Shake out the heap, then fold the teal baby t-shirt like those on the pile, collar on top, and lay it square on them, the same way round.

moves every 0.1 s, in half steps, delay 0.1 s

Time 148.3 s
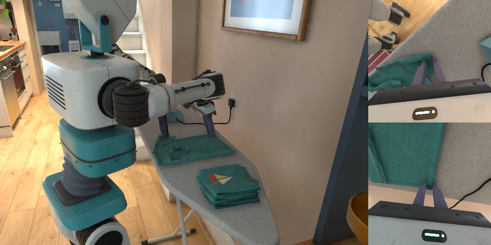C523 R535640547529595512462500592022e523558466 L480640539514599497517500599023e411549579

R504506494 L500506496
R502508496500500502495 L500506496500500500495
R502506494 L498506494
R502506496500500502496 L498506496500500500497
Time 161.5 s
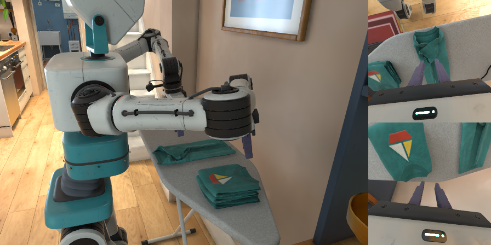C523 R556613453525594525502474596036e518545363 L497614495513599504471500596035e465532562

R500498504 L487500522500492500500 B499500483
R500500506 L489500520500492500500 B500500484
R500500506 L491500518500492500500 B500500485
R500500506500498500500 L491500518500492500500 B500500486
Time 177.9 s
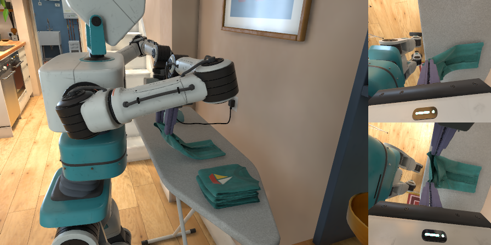C523 R486606479486597518591506541003e517536394 L476605504497599487592508538003e447541581

R504488502498498502500 L502488502
R504494502 L504492502
R504498502500500502500 L506496502
R508500504 L508500504
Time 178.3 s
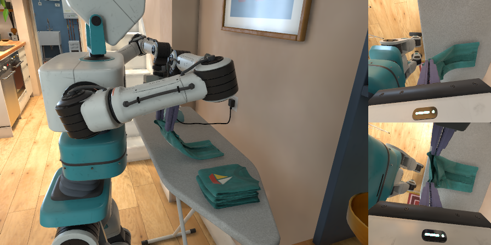C523 R487603479485597518591507541003e517536395 L477603504497599487592508538003e447540581

R512502506498500502500 L512502506498500502500
R516502507 L514504508
R520502509500500502500 L518504509
R522504509 L522504509
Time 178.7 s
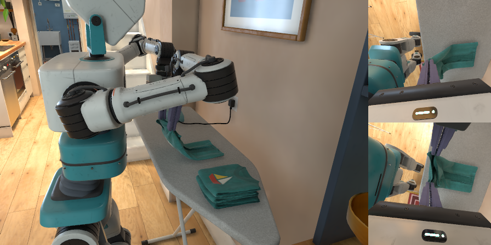C523 R490604480483597517591509541003e518538396 L479604506496599486592509538003e447541581

R524504509500500502500 L524504509498500502500
R526504511 L526504511
R528506513500500502500 L528504513498500502500
R528506513500500502500 L528504511
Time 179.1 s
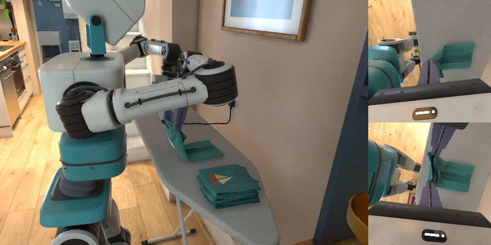C523 R497605483481597517590510542003e518540397 L486605508494599485592512538003e448542581

R528506513500500502500 L528504511498500500500
R528506511500500502500 L528506511
R526506511 L526506511498500502500
R524506511500498502500 L526506511
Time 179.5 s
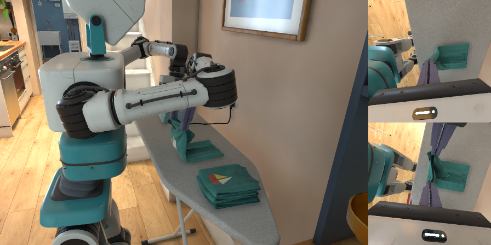C523 R502606485480596517590512542003e518542399 L491606511493598484592512537003e450544581

R524508511 L524508511e508500496
R524510511500500502500 L524510511500500502500e508496496
R526512511500500502500 L526512511498500502500
R528516511500500504500 L528516511
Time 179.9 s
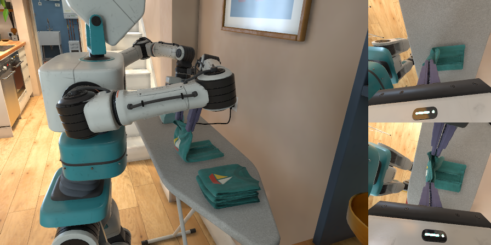C523 R508608488478596517590513543003e519545402 L497608513491598483592515537003e452544580

R528520513 L528520511498500500500
R530522513500500502500 L528522511498500502500
R530524513500500502500 L530524513
R530526513500500504500 L530526513500502502500
